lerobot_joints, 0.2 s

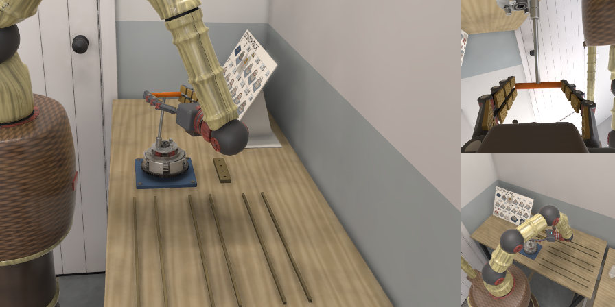R joints 19 39 33 84 43 110 24, 436 47 1057, -52 85 2, -85 -52 13, 93. Torso joints 276. Base. Camera 468 -1273 1544, 10 89 -44, 100 -8 6
{"j1.pos": 19.1, "j2.pos": 38.6, "j3.pos": 32.8, "j4.pos": 83.7, "j5.pos": 42.5, "j6.pos": 109.7, "j7.pos": 23.8, "grip.pos": 71, "t1.pos": 275.8, "forward.pos": 0.0, "left.pos": 0.0, "turn_left.pos": 0.0}

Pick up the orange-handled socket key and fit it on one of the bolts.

{"j1.pos": 18.9, "j2.pos": 38.4, "j3.pos": 33.1, "j4.pos": 83.4, "j5.pos": 40.4, "j6.pos": 110.4, "j7.pos": 20.2, "grip.pos": 64, "t1.pos": 275.8, "forward.pos": 0.0, "left.pos": -0.2, "turn_left.pos": 0.0}
